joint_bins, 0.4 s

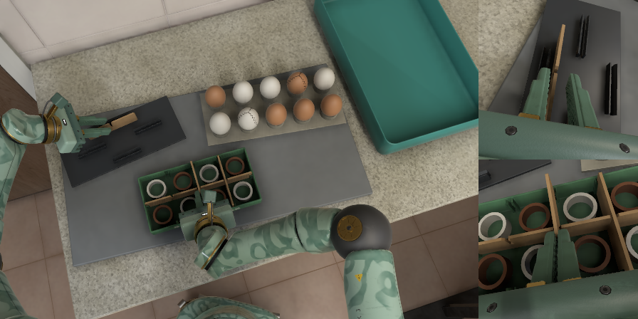R joints 88 -10 -127 99 43 -74 -45, 398 136 71, 65 38 -65, 51 -86 1, 2. L joints 29 53 -24 64 -97 73 -94, 518 422 63, 48 -59 -66, -78 -63 0, 20. Torso joints 526. Base. Camera 179 -11 1044, 32 8 -94, 23 -97 0

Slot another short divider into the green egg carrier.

116 135 137 126 125 122 117 1 128 127 128 127 128 128 127 47 129 128 128 128
